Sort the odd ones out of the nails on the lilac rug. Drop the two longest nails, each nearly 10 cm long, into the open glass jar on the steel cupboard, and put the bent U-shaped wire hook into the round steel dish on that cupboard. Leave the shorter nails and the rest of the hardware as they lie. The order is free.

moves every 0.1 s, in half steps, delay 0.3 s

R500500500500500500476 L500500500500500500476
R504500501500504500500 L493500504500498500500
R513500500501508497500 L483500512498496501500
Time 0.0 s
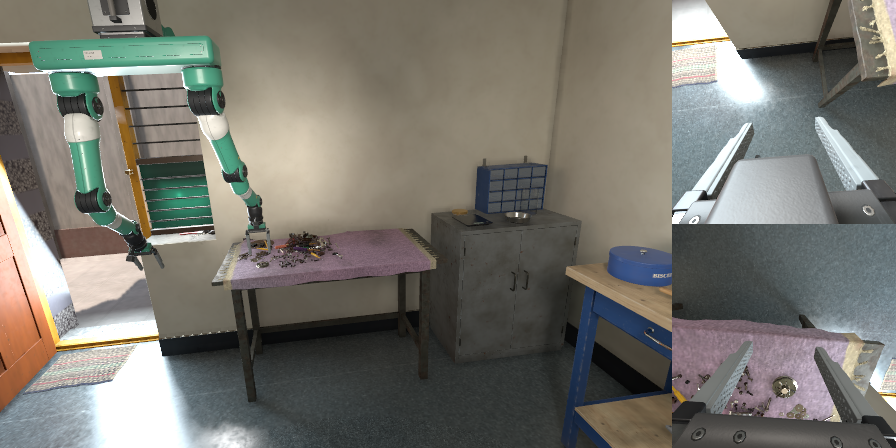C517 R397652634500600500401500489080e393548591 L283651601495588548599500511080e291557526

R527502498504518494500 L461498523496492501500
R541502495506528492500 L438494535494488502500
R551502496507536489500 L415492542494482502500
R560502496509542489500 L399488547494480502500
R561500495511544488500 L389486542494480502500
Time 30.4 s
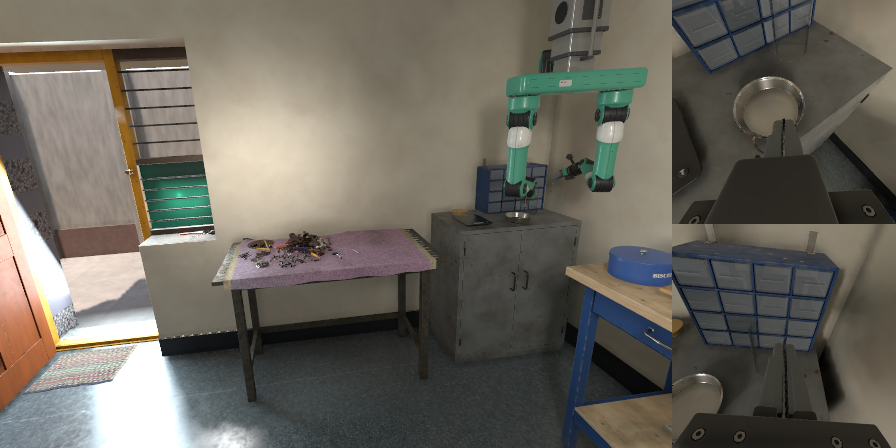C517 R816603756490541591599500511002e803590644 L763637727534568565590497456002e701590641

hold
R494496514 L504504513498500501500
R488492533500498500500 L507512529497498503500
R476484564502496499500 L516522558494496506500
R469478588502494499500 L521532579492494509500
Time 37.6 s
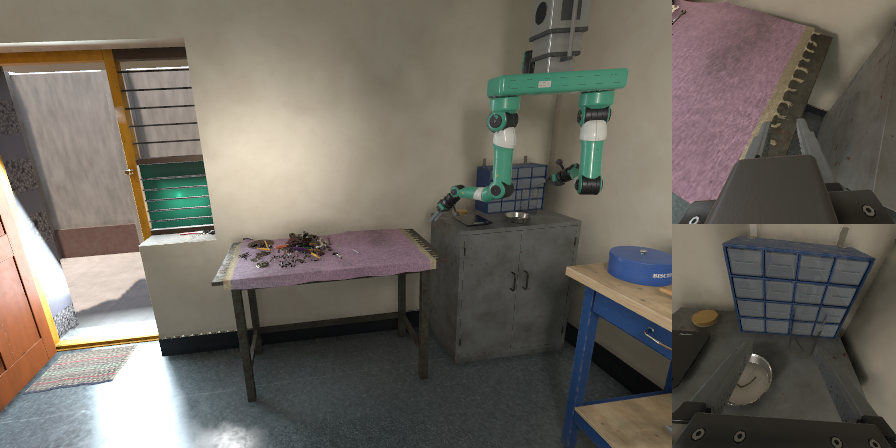C517 R787606734491541591600500510080e773587622 L626648720465577554583500555032e683590637

B491573494
B491575494
B490576494
B490576494
B490575494
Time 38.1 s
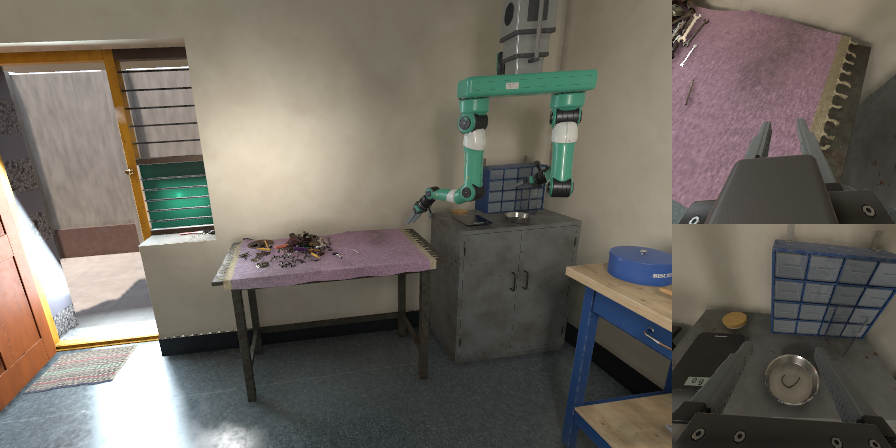C517 R750606729493541591600500508080e731587616 L588648717466577554584500553032e641590633

B491573494
B492571494
B492568494
B492563495
B492558495
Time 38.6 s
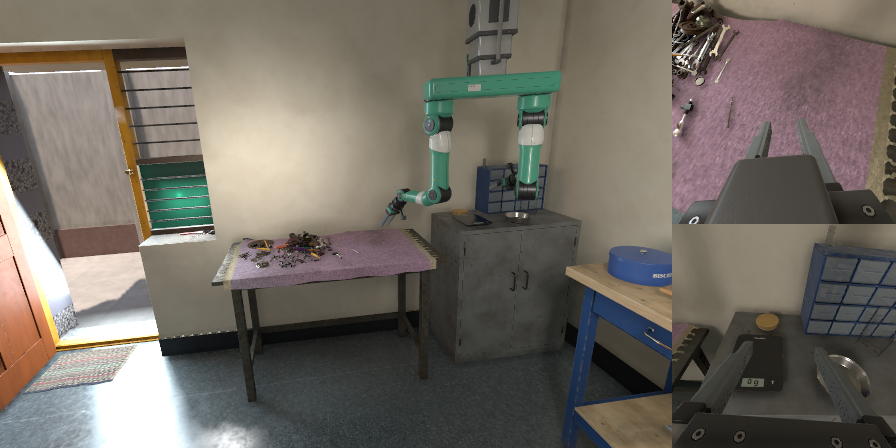C517 R713606723495541591600500505080e692587612 L552648716467577555586500552032e603590630

B493552496
B494546496
B495539497
B496532497
B497524498
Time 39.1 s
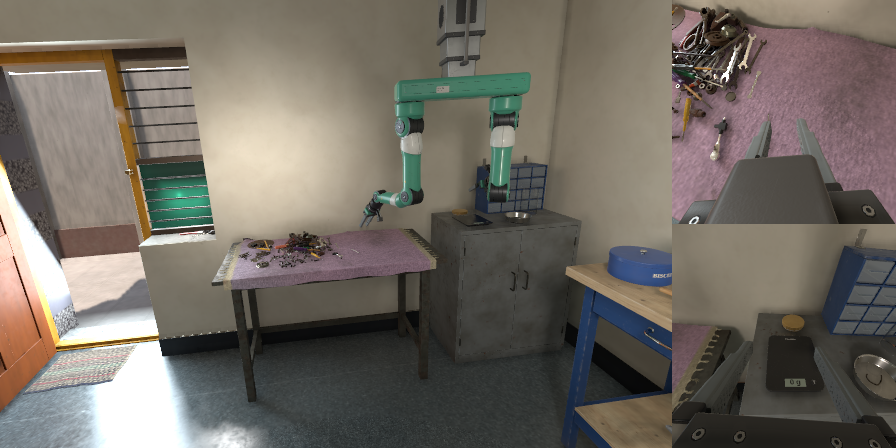C517 R686606720496541591600500504080e663587609 L524648715468577556586500550032e574590629

B498516499
B499508500
hold
hold
hold
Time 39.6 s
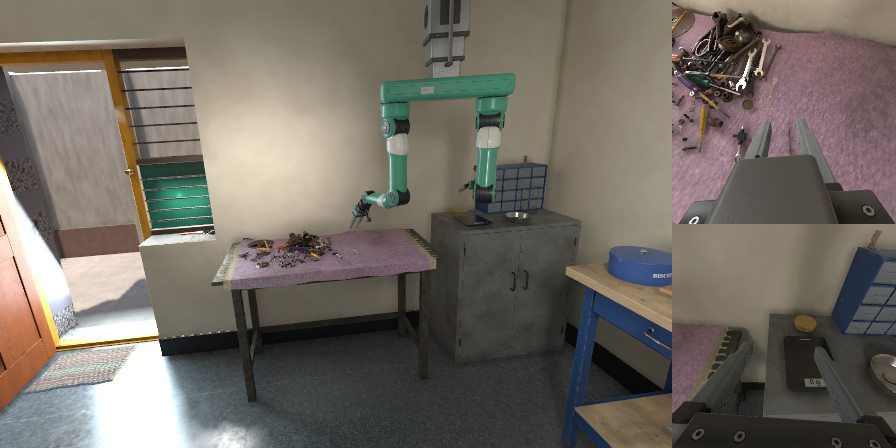C517 R675606719497541591600500503080e652587608 L514648715468577556587500550032e564590629

hold
L500514500497500499485
L502530499492500496500
L502558499485500492500
L506582498479502488500
L508604493472502484500
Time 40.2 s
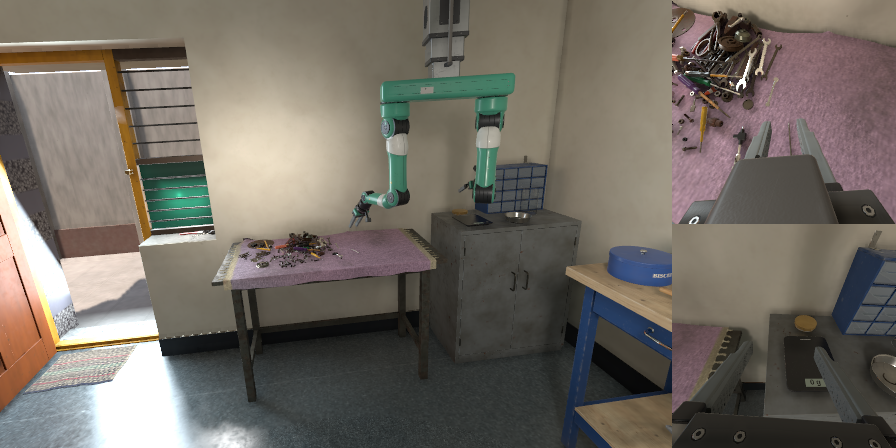C517 R675606719497541591600500503080e652587608 L514649715469577555587500550020e563590629

L513614488469502483500
L515612482467502483500
L517602480470502484500
L515582481477500486500
L510564484484500490500
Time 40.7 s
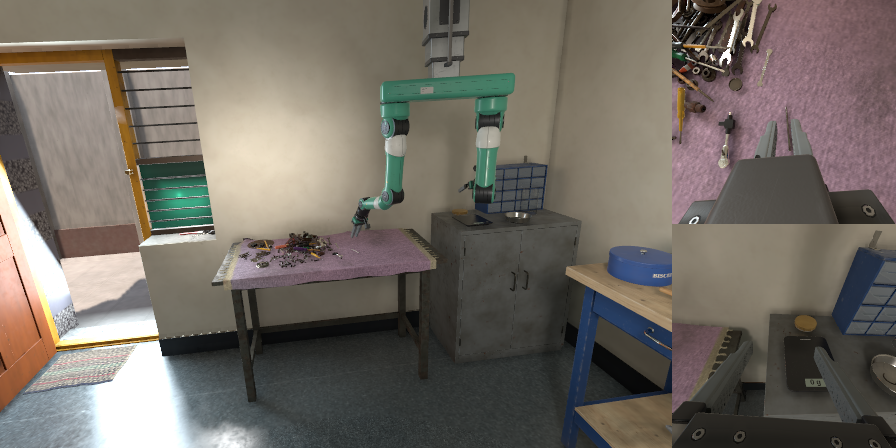C517 R675606719497541591600500503080e651587608 L515668714477588541587500549017e556589641

L507544489
L503528495495500497500
hold
hold
hold
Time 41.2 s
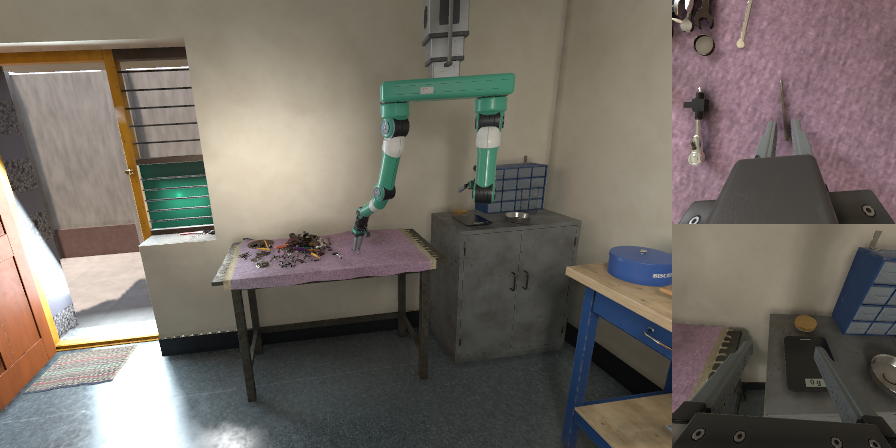C517 R675606719497541591600500503080e651587608 L517683711484594529587500548017e550587651

hold
L500502500
L500506500
L500510500
L500512500
L500514500
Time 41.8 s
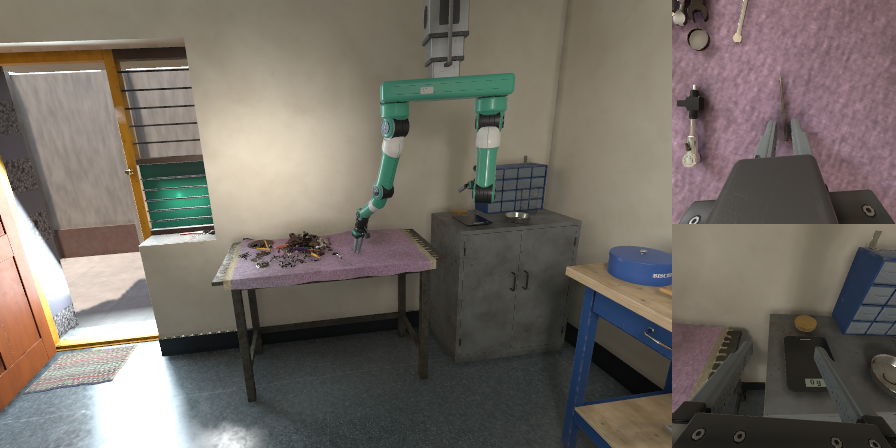C517 R675606719497541591600500503080e651587608 L517685711484595528587500549017e549586653

L500500500
hold
hold
hold
hold
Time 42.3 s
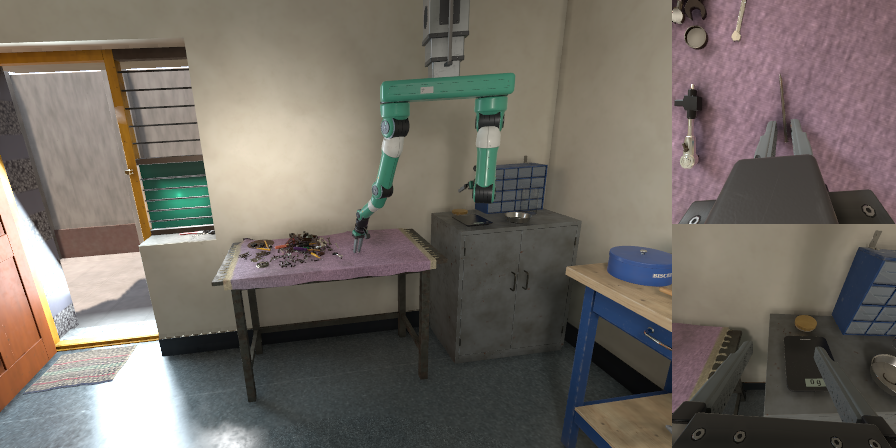C517 R675606719497541591600500503080e651587608 L517686711484595528587500549017e549586654

hold
L500500500500500500483
hold
hold
L500500500
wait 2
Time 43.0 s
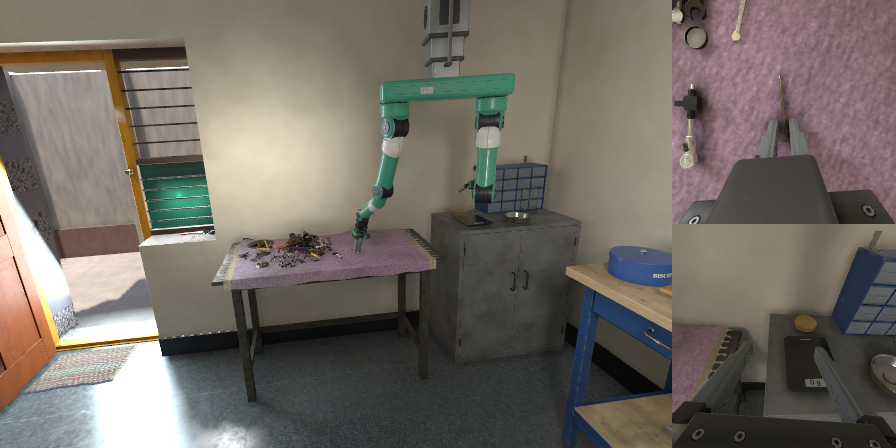C517 R675606719497541591600500503080e651587608 L518686711484595528587500549006e549586654

L500492500
L501482502501502502500
L501468504501508504500
L503460510501518508500
L504456518499532517500
L505458528497546524500
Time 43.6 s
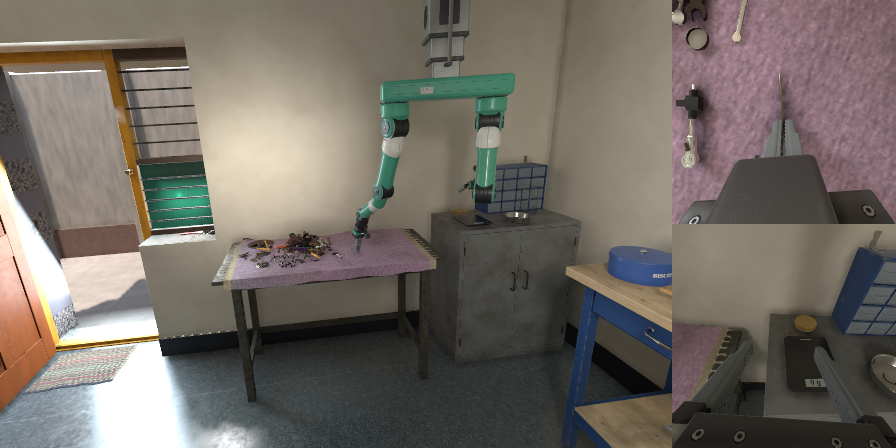C517 R675606719497541591600500503080e651587608 L517684711484595528587500548002e550586653

L507460534495558531500
L508462537494564533500
L511462541495568535500
L513462540495568537500
L515460539493568538500
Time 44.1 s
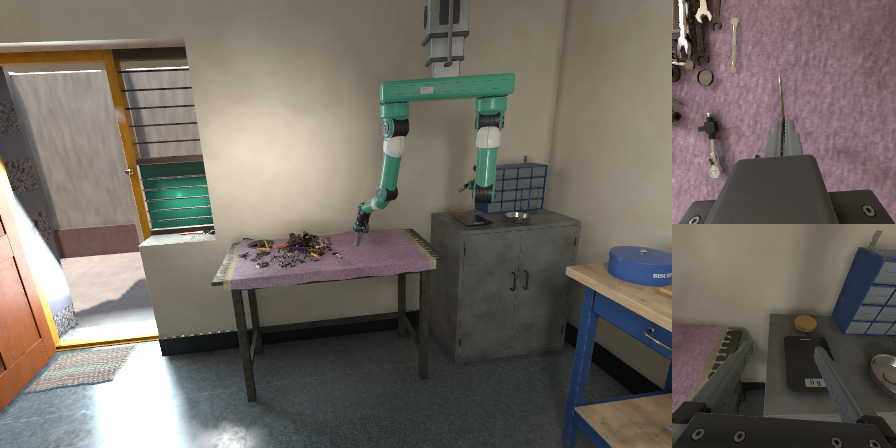C517 R675606719497541591600500503080e651587608 L518676715480593532596512526002e554588648

L517458539494566540500
L519456540494566540500
L519454540494564540500
L521452539493564542500
L523450539493564544500
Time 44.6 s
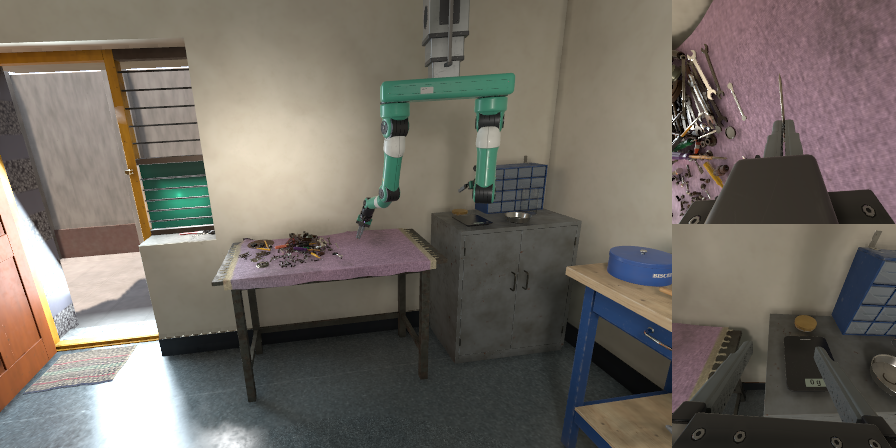C517 R675606719497541591600500503080e651587608 L521667723473588539589538477002e556588646

L526450536491562545500
L528448535492562547500
L528446535492560547500
L530442535492560549500
L531442532492558549500
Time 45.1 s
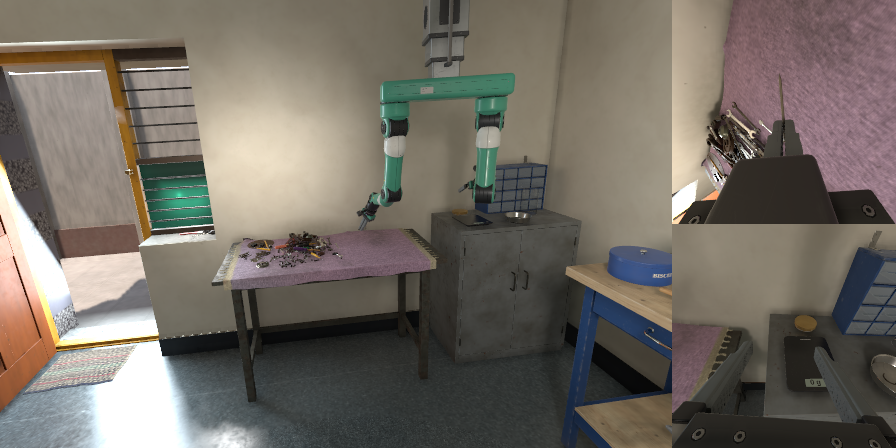C517 R675606719497541591600500503080e651587608 L526656732467580550548560436002e559589644

L535440531493558551500
L537438530493556551500
L538436528494556552500
L538434528494554554500
L540432525495552556500
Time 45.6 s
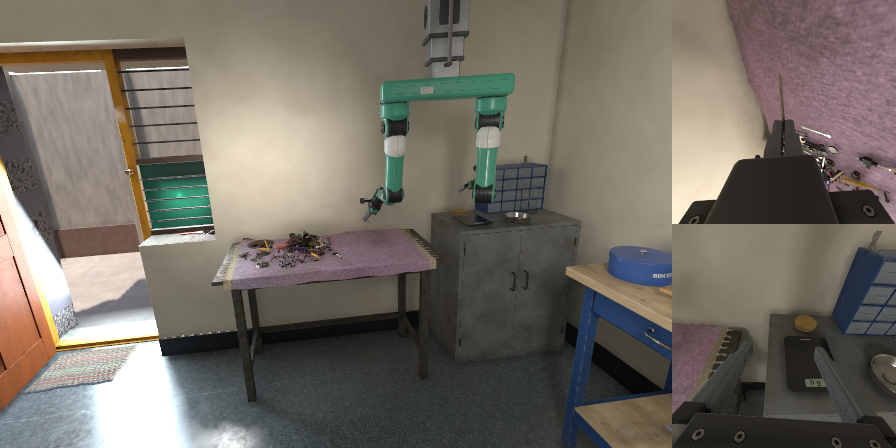C517 R675606719497541591600500503080e651587608 L533644739464570561493563423002e560589641

L541428523495552558500
L544428520494550561500
L545426515494548561500
L547426514497546562500
L544426511498544559500
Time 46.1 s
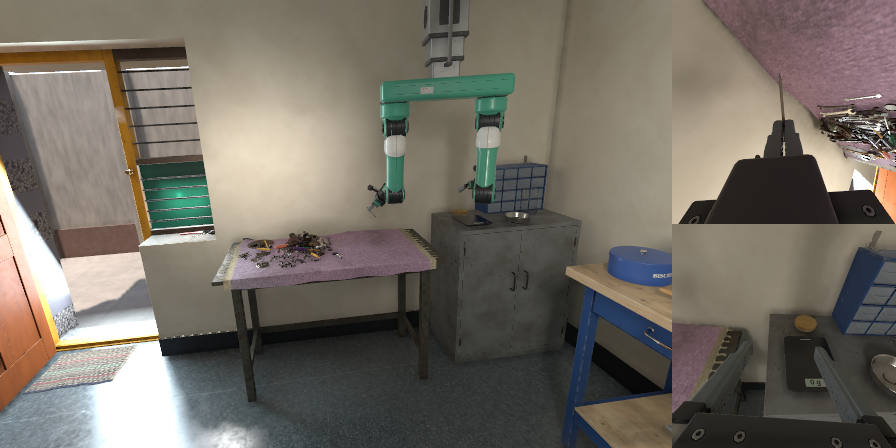C517 R675606719497541591600500503080e651587608 L541631744463560571446549431002e561590639

L543430509497540558500
L533442506498530547500
L525458505498522534500
L513476502500512519500
hold
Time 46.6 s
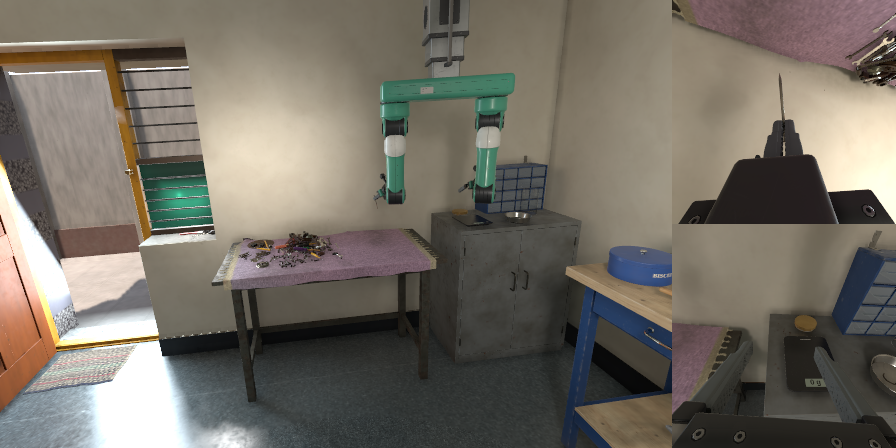C517 R675606719497541591600500503080e651587608 L550615747466546582412514455002e561590636

hold
hold
B500499499
B503494493
B507483482
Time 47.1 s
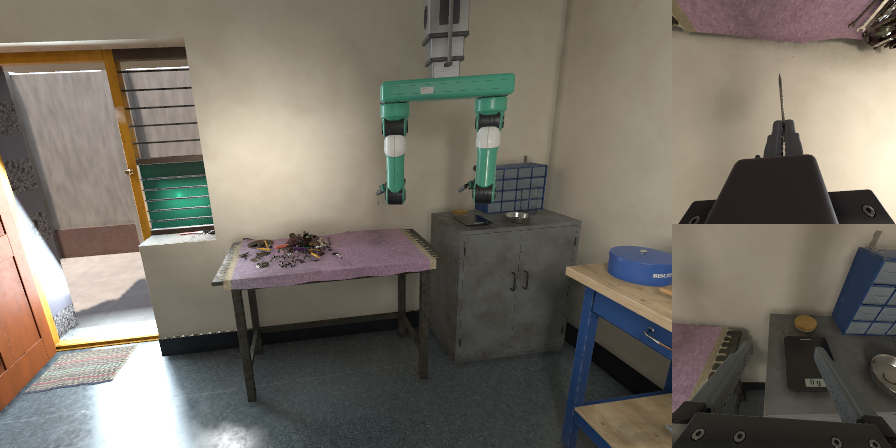C517 R675606719497541591600500503080e651587608 L554610747467541585407500464002e561590635

B512469468
B515457455
B516447445
B517440438
B520436435
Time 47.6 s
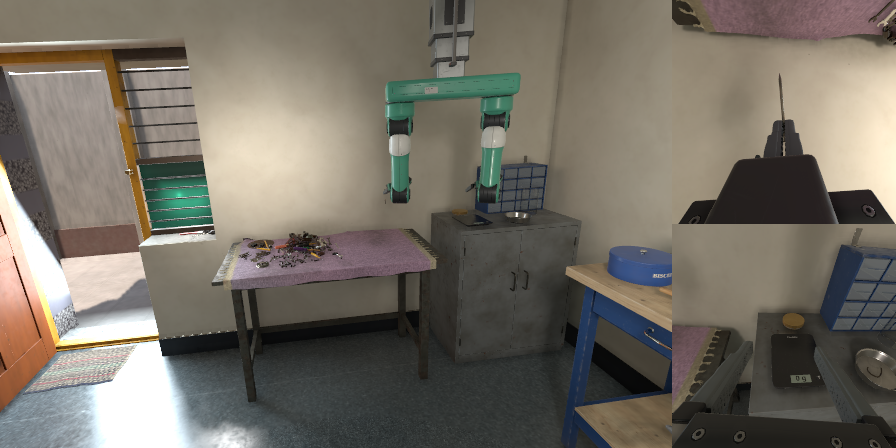C517 R693606717504541591600500495080e661587608 L574610754474541587404500471002e573590643

B522436434
B521438436
B519444441
B516452449
B513463460
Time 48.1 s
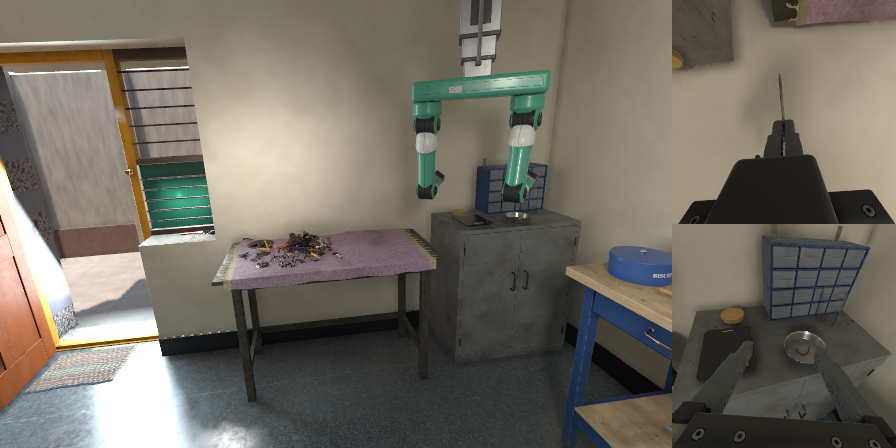C517 R738606704523541588597500475080e682587605 L629609765492541591400500491002e602590654

B509475473
B505488487
B505494492
B511490485
B521480470
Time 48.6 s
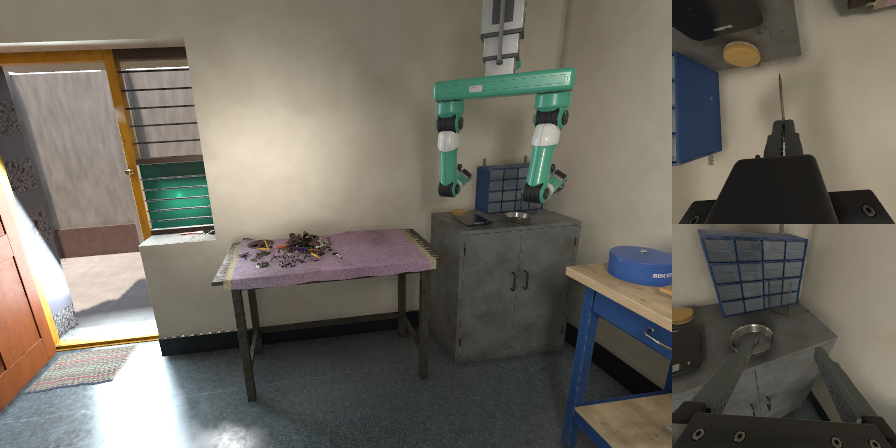C517 R770606689535541584592500461080e701587598 L671610766505541591400500506002e631590661

B531469456
B539461445
B544456438
B546452433
B546451431
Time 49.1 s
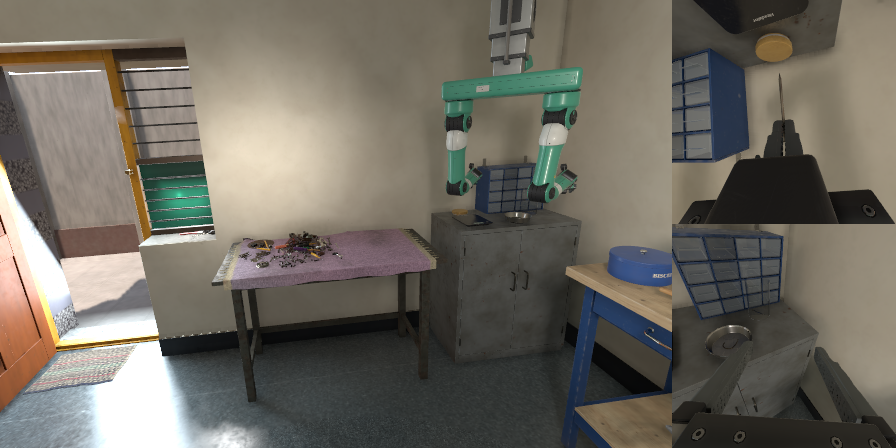C517 R786606684543541580588500453080e708587599 L694610769514541590401500515002e642590667

B545452433
B542457438
B536463447
B529471458
B520480471
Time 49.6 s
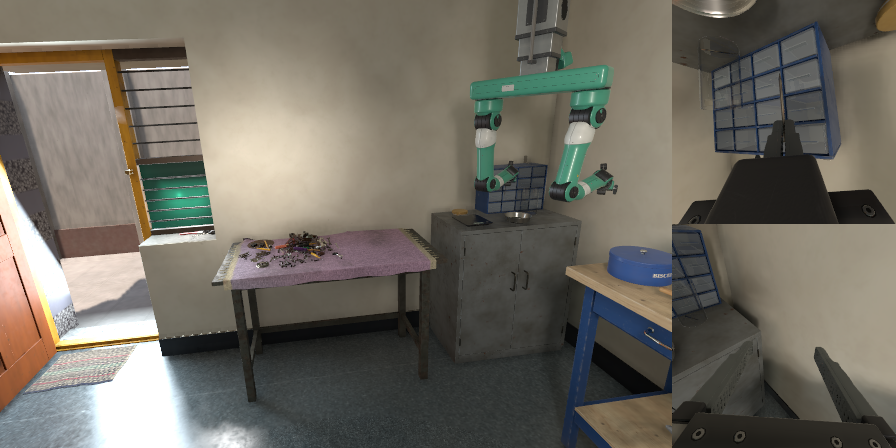C517 R830606661562541567573500432080e735587598 L764610766536541584408500540002e690590682

B510490485
hold
hold
hold
hold
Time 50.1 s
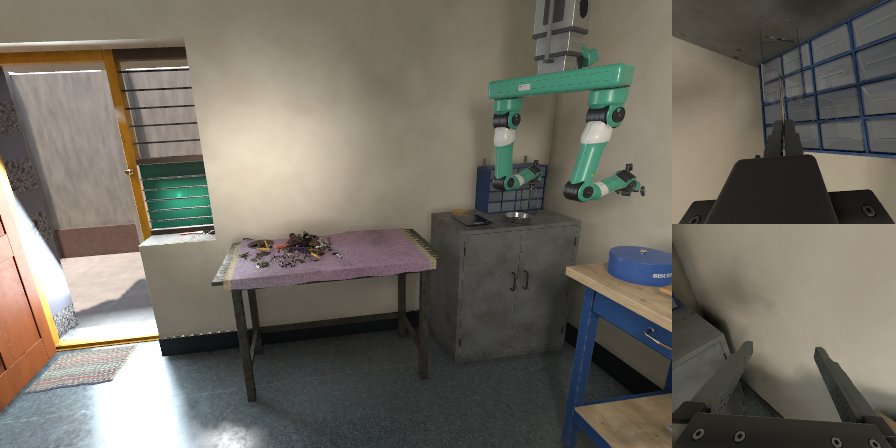C517 R845606649568541561567500425080e744587596 L788610761544541580412500548002e707590683

hold
L506490511500502500500
L514476523500506500500
L525456545500510500500
L537444562500512500500
L547444582499510498500
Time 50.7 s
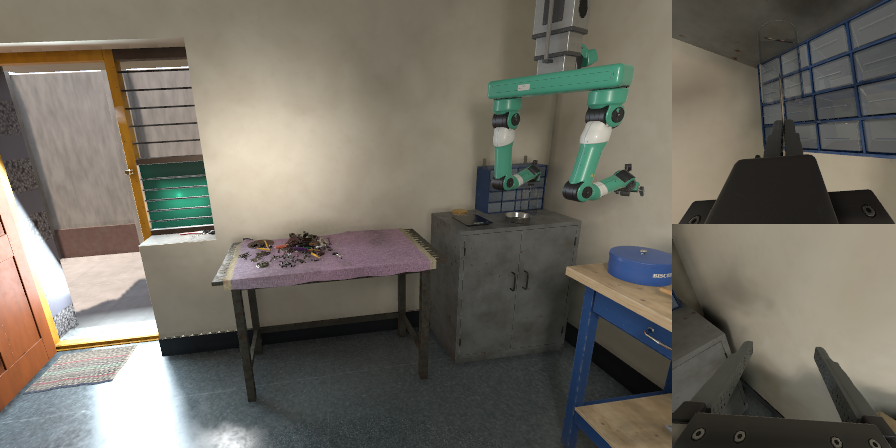C517 R844606650568541561567500426080e743587596 L787609761544541580412500548002e707590683

L554456596500508500500
L553480601496506501500
L550502597495502504500
L540534578488500508500
L530560555483500512500
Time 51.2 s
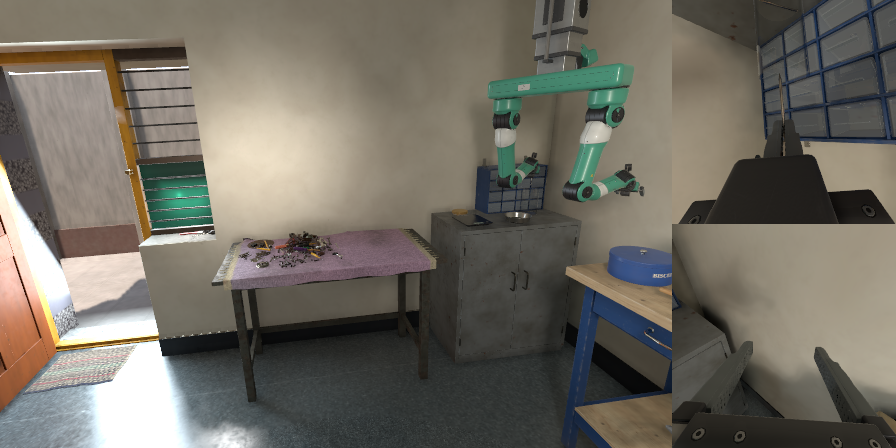C517 R844606650568541561567500426080e743587596 L796599777550542576416500555002e720587695

L519582532476500516500
L512596517473500519500
L507602510471500520500
L505604509471500520500
L505600509470500518500
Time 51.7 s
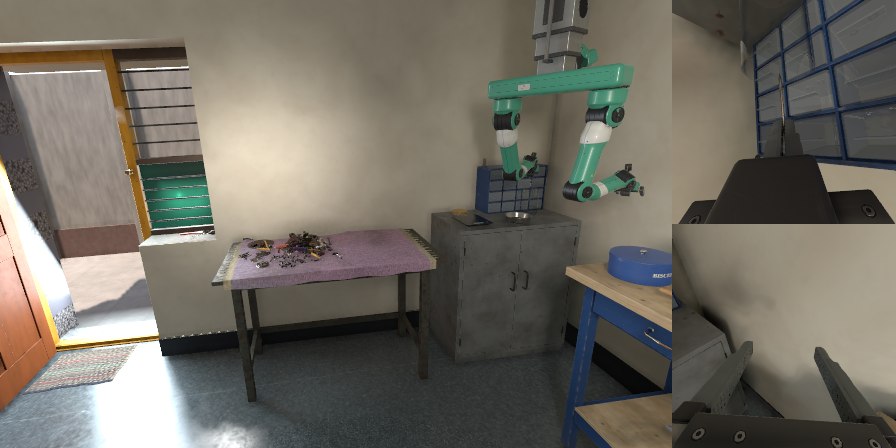C517 R844606650568541561567500426080e743587596 L804609791547553571417500555002e731580707

L504590507472500517500
L504572505477500514500
L501552502485500511500
L500530500
L500514500497500503500
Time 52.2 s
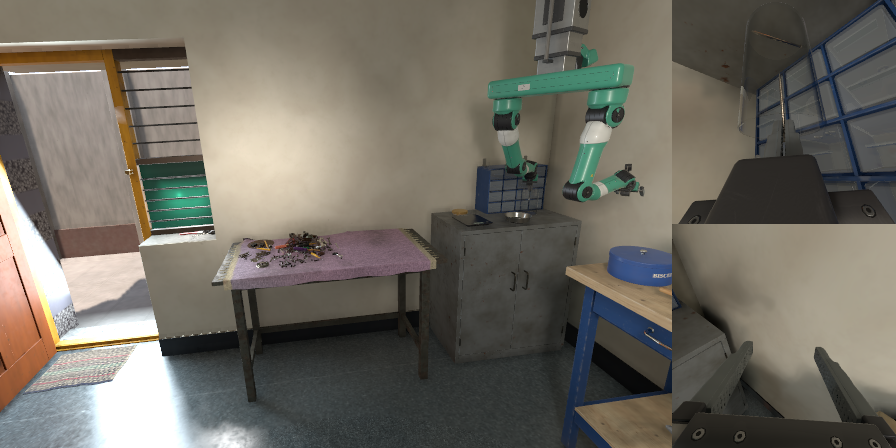C517 R844606650568541561567500426080e743587596 L805629793538572557417500555002e740571717

L500504500
hold
hold
hold
hold
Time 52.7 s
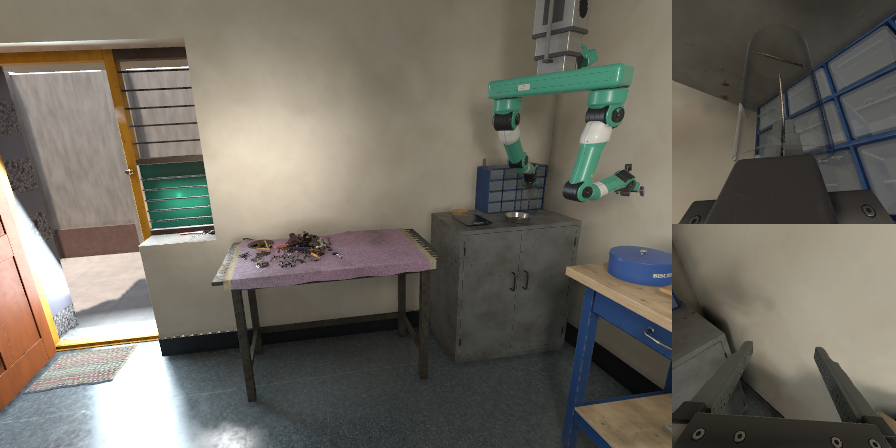C517 R844606650568541561567500426080e743587596 L805635793536576554417500555002e742568719

hold
L498498501
hold
hold
hold
L500502500500500500513
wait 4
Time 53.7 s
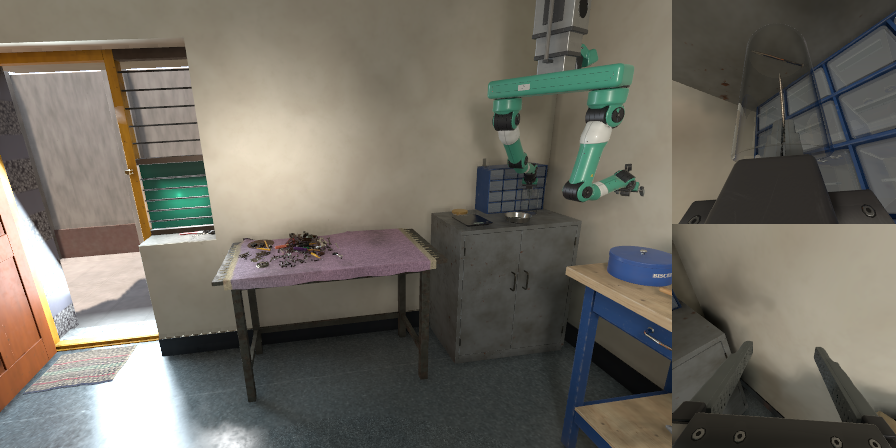C517 R844606650568541561567500426080e743587596 L805635793536576554417500555012e742568719

hold
L500498500
L499490498
L496480495503500497500
L494464489507500496500
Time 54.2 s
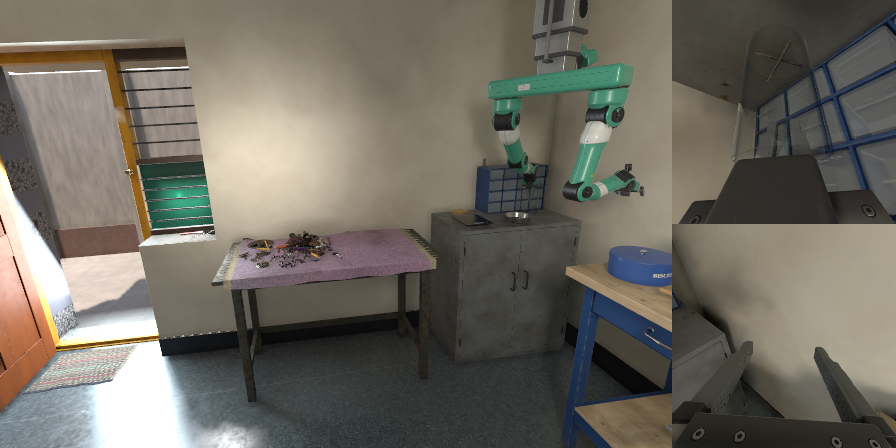C517 R844606650568541561567500426080e743587596 L805635793536576554417500555015e742568719

L491446484512500492510
L486430477517500488500
L480420471522500484540
L471418457529500480540
L466418446533500479540
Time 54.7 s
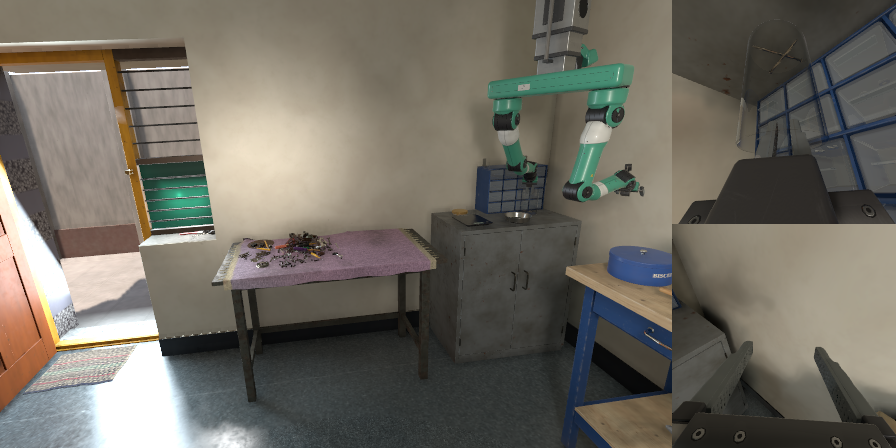C517 R844606650568541561567500426080e743587596 L804628791538573557417500555015e736575713

L458426436533500479533
L455436432531500480500
L463452443524500484500
L471466457517500488500
L486480475510500493500
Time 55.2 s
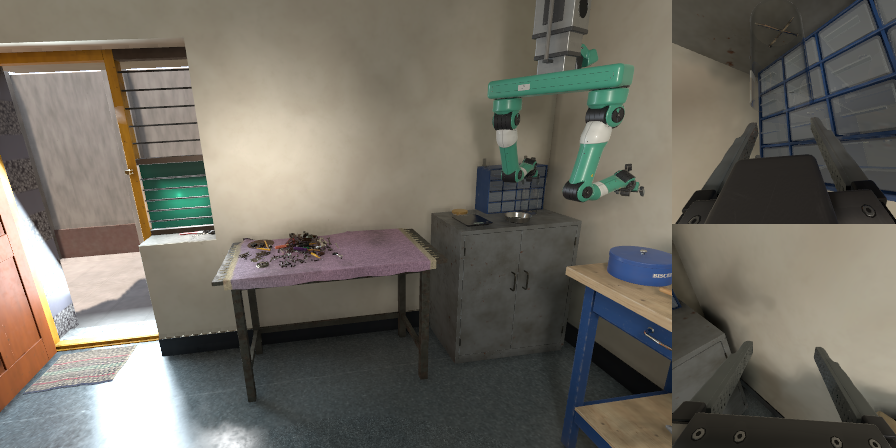C517 R844606650568541561567500425080e743587596 L797611781547554570417500555080e721586696

hold
hold
hold
hold
hold
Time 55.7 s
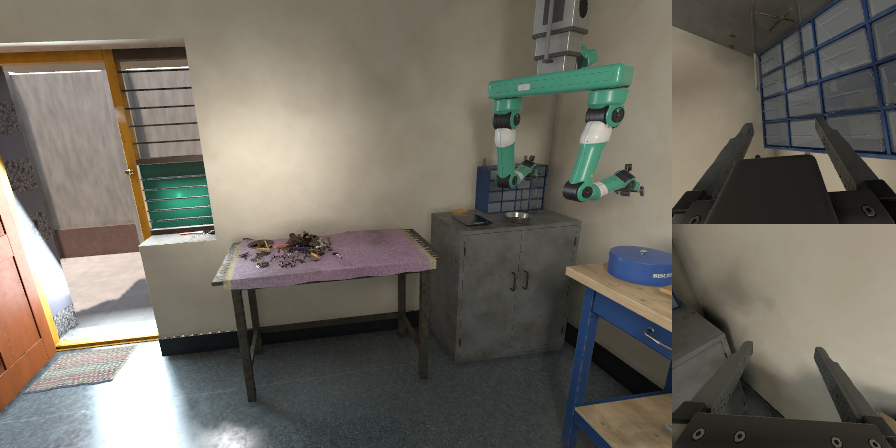C517 R844606650568541561567500426080e743587596 L792605774550543575417500555080e714589690

hold
hold
hold
hold
hold
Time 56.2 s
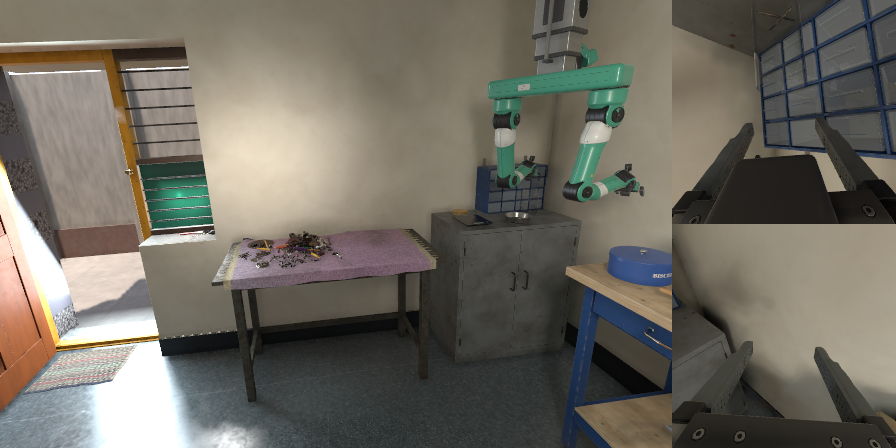C517 R844606650568541561567500426080e743587596 L792605774550543575417500555080e714589690

hold
hold
hold
hold
hold
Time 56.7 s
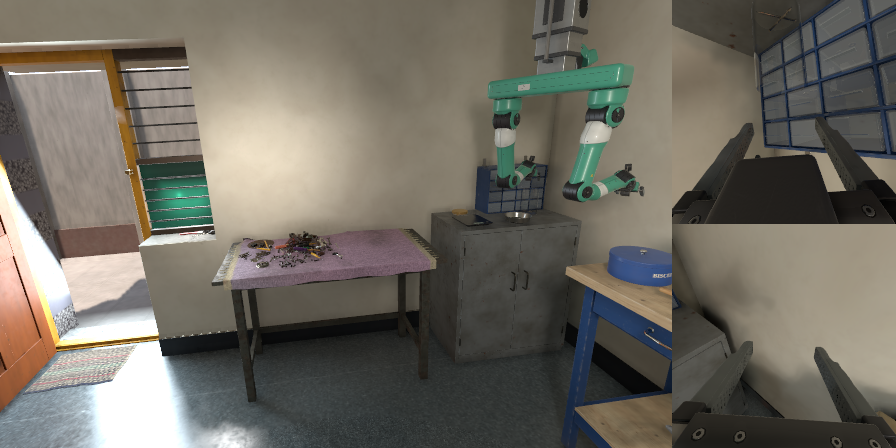C517 R844606650568541561567500426080e743587596 L792605774550543575417500555080e714589690

done
